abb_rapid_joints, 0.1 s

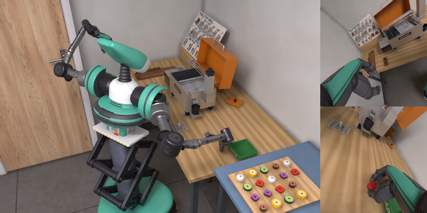R joints 106 136 -111 112 113 -54 -61, 243 -530 32, 1 1 -100, 91 42 1, 19, tips 15 31 124, 24 65 125, 6 64 125, -10 40 60, -21 39 54. L joints 138 99 -70 121 113 -104 11, 305 367 402, 0 0 -100, -94 34 0, 35, tips 15 -22 124, 24 -72 126, 6 -72 125, -10 -41 66, -22 -39 60. Torso joints 205. Base. Camera -984 -1036 1265, 65 49 -58, 59 -81 -4
T_ROB_R: MoveAbsJ [106.1,136.4,-110.8,112.4,112.9,-53.7,-61.3], vmax, fine, tool0;
T_ROB_R: g_MoveTo 18.5;
T_ROB_R: Set_thumb [15.1,30.8,124.0];
T_ROB_R: Set_index [24.1,65.0,124.7];
T_ROB_R: Set_middle [5.7,63.7,124.9];
T_ROB_R: Set_ring [-9.6,40.0,60.1];
T_ROB_R: Set_little [-20.8,39.3,54.3];
T_ROB_L: MoveAbsJ [137.6,99.3,-70.1,121.0,112.8,-104.1,11.0], vmax, fine, tool0;
T_ROB_L: g_MoveTo 35.3;
T_ROB_L: Set_thumb [15.3,-21.5,124.3];
T_ROB_L: Set_index [23.8,-71.9,125.7];
T_ROB_L: Set_middle [6.3,-71.8,125.4];
T_ROB_L: Set_ring [-10.2,-40.6,66.3];
T_ROB_L: Set_little [-21.6,-38.7,59.5];
Set_torso [204.5];
Set_base [0.0,0.0,0.0];

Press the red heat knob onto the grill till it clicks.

T_ROB_R: MoveAbsJ [105.1,137.1,-107.5,113.5,113.5,-55.6,-59.8], vmax, fine, tool0;
T_ROB_R: g_MoveTo 4.0;
T_ROB_R: Set_thumb [17.7,56.3,114.8];
T_ROB_R: Set_index [22.1,52.3,120.6];
T_ROB_R: Set_middle [5.4,50.6,119.1];
T_ROB_R: Set_ring [-9.6,40.6,57.9];
T_ROB_R: Set_little [-20.5,39.2,53.0];
T_ROB_L: MoveAbsJ [137.6,99.3,-70.1,121.0,112.8,-104.1,10.9], vmax, fine, tool0;
T_ROB_L: g_MoveTo 35.4;
T_ROB_L: Set_thumb [15.4,-20.9,124.4];
T_ROB_L: Set_index [23.7,-72.0,125.7];
T_ROB_L: Set_middle [6.3,-71.9,125.3];
T_ROB_L: Set_ring [-10.2,-40.7,65.8];
T_ROB_L: Set_little [-21.3,-38.7,59.6];
